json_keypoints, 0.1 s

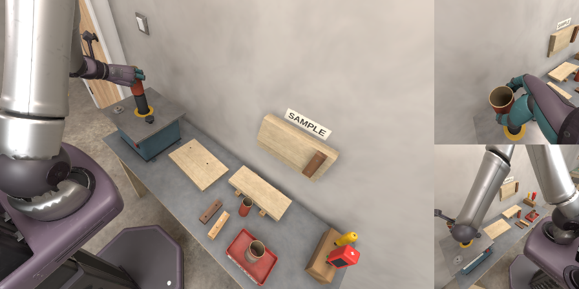R 499 324 402, 59 44 -68, 60 -80 0, 48, tips 15 14 125, 23 77 125, 6 77 126, -10 42 56, -22 42 51. Base. Camera 96 -393 876, 54 35 -76, 61 -79 7
{"arm": {"points": [428.3, 270.9, 482.9, 478.4, 351.2, 401.7, 519.2, 296.6, 401.6], "thumb": [14.8, 13.8, 124.7], "index": [23.3, 77.2, 125.3], "middle": [6.1, 76.6, 125.8], "ring": [-10.4, 42.4, 56.1], "little": [-21.8, 41.5, 50.7]}, "base": [0.0, 0.0, 0.000]}

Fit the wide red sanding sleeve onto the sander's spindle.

{"arm": {"points": [428.7, 270.9, 481.5, 483.1, 344.8, 399.7, 515.1, 302.1, 399.8], "thumb": [15.5, 31.9, 122.4], "index": [23.5, 71.6, 125.0], "middle": [6.0, 63.9, 122.5], "ring": [-10.6, 42.7, 55.8], "little": [-21.4, 41.5, 50.6]}, "base": [0.0, -0.1, 0.000]}
